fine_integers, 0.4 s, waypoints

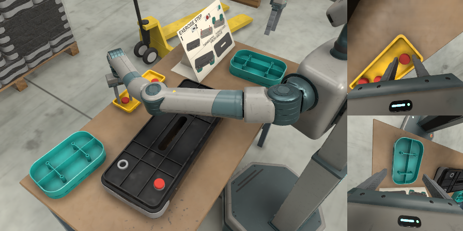R 514 -318 222, -11 32 -94, -32 88 34, 128. L 749 459 28, 0 0 -100, 31 95 0, 50. Base. Camera -200 902 1064, 51 -41 -75, -63 -78 -1
51383,-31759,22157,5237,-29924,-5315,12800,74949,45950,2782,-4915,-30986,-13,5001,0,0,0

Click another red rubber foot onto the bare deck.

51404,-31773,22143,5234,-29922,-5321,12800,74953,45928,2772,-4914,-30990,-14,0,12,6,-2
